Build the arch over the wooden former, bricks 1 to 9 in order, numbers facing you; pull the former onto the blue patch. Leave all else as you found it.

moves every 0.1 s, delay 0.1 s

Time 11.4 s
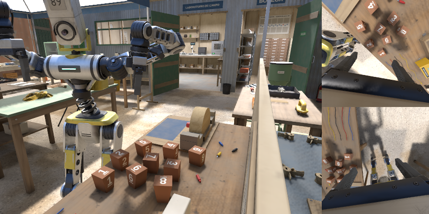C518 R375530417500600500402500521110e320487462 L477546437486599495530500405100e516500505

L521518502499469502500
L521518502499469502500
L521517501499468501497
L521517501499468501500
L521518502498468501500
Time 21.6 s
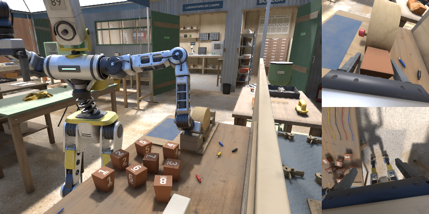C518 R375530417500600500402500521110e320487462 L543612497536556575590499457082e520517488

L497490492499501501500
L493483481497504502500
L488479470495508503500
L484480457491513505500
L481484448488517508500e499493510
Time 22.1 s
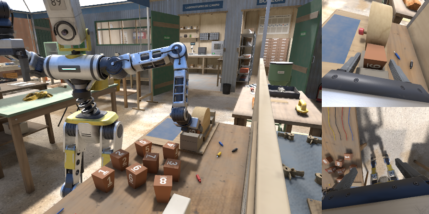C518 R375530417500600500402500521110e320487462 L538604484541564565585499447082e519511491

L479488443488520510500e501500509
L478491441488521511500e501503502
L477493440489520512500e501506496
L476494440490520513500e502511495
L475495440490520513500
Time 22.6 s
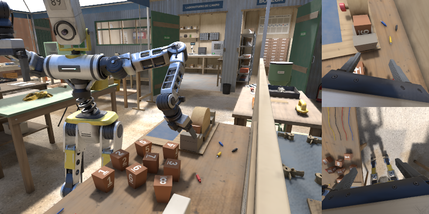C518 R375530417500600500402500521110e320487462 L526599452544584532559501419082e520513492

L475495440491520514500
L474497441493520515500
L474499441494520516500
L473503442495520516500
L474506444495520515500
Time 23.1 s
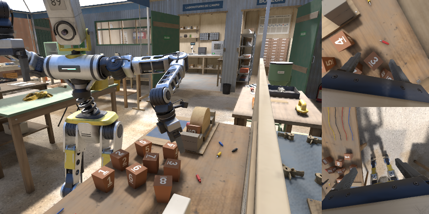C518 R375530417500600500402500521110e320487462 L512598419525597507524501403082e520525482

L476512450497519515500
L479516458498517514500
L484518470499514511500
L490517480499510508500
L495513489500506505500
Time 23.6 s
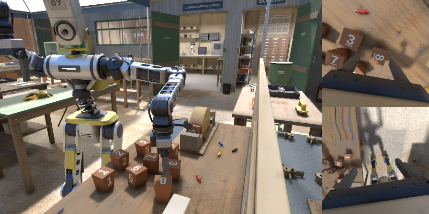C518 R375530417500600500402500521110e320487462 L502606399503600500496500400082e515539469

L498508495500503502500
L499504499500502501500
hold
hold
hold
hold
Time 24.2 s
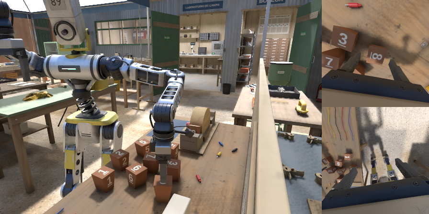C518 R375530417500600500402500521110e320487462 L501608398500600500492500400082e514540468

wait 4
L499505499
L498513498500499500500
L497523498
L498530498499499500500
L499530499
L499525499
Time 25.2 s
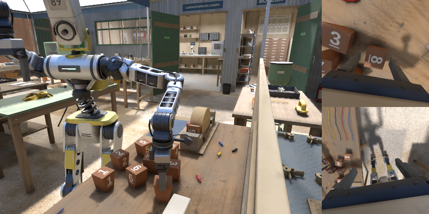C518 R375530417500600500402500521110e320487462 L500619397500600500494500400082e512545466

L500517500
L500509500500500500460
L500503500500500500460
L500500500500500500460
L500500500500500500490
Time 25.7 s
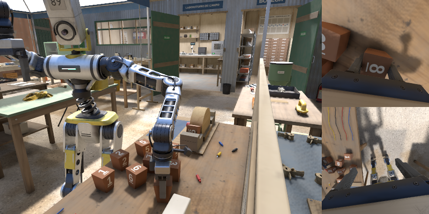C518 R375530417500600500402500521110e320487462 L500625397500600500494500400058e511547465

L500499500500500500490
L500493500500500500490
L500485501
L503470505500498498500
L506458513500495495500
L513458527500490491500
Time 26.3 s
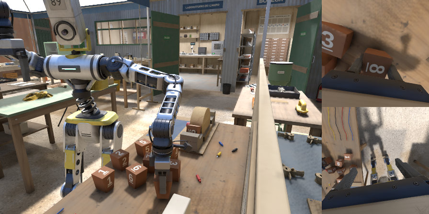C518 R375530417500600500402500521110e320487462 L501616399502600500496500400058e514541468

L520464541500485487500
L525471552502481484500
L527475557503479483500
L528479560505478483500e505467531
L528480562507478483500
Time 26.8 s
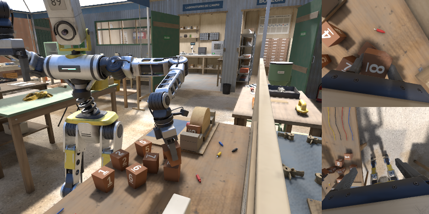C518 R375530417500600500402500521110e320487462 L513599424528596507527499404058e520521485

L527481562508479483500
L527482564509479483500
L527484565511478484500
L526485565512478486500
L525488565513479487500
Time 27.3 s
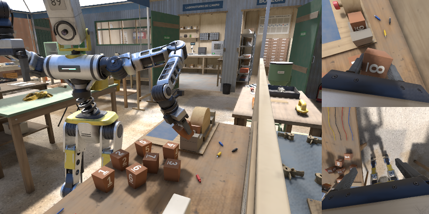C518 R375530417500600500402500521110e320487462 L527590458547580537562500422058e518506497

L525491564514479487500e495486508
L522498560514480488500e498495502
L519505554513481490500
L515509543511485493500
L511510530509489495500
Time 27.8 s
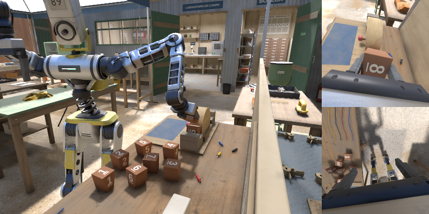C518 R375529417500600500402500521110e320487462 L539589489542558570586499450058e517503497

L506509518507493497500
L503506509504496499500
hold
L500500501
hold
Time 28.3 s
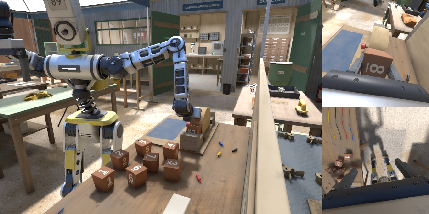C518 R375530417500600500402500521110e320487462 L542593496536551578591500458058e518506495

hold
L502502500501500499500
L503505500
L504510502502500498500
L505513503
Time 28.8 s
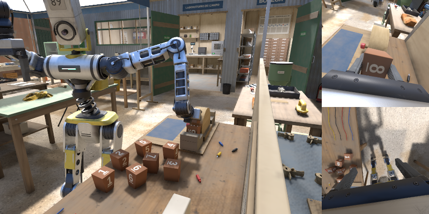C518 R375530417500600500402500521110e320487462 L543595497537549579591499458058e519508493

L504512503
L502508502
L500504502
L500503501500501500524
L500503500
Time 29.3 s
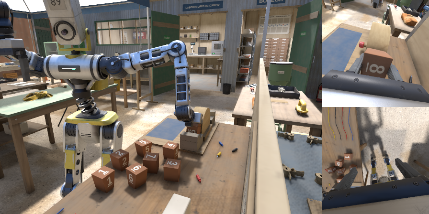C518 R375530417500600500402500521110e320487462 L544599498538548579590499457063e519510491

hold
hold
L499499499
L498494497
L496487493
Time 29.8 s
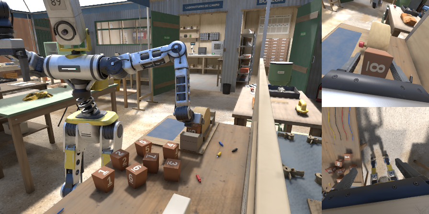C518 R375530417500600500402500521110e320487462 L544599498538548579590499457082e519510491

L491475484497500501500
L484466474494500503500e496483517
L474468465489500505500
L464477459483501508500
L457489454480502510500
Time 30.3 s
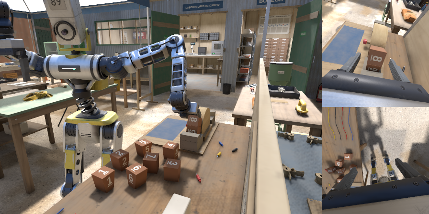C518 R375530417500600500402500521110e320487462 L532584482535563569590498456082e517503499

L452500452478502511500
L449508451478501512500
L448511451478501512500e506519495
L448514450477502512500e506521491
L448515450477502512500e505521487
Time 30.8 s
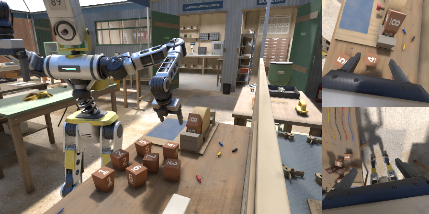C518 R375530417500600500402500521110e320487462 L506587456520591536589498454082e519510498

L448516450478502512500
L448517450478502513500
L448517451478502513500
L447518452477502513500
L446518454477502514500
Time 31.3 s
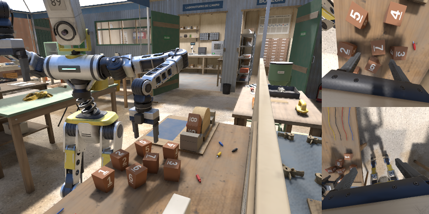C518 R375529417500600500402500521110e320487462 L478596430499600496587499451082e520521487

L445518457478502514500
L445518463478502513500
L447517469480502512500
L455513477483502511500
L466510484487501509500
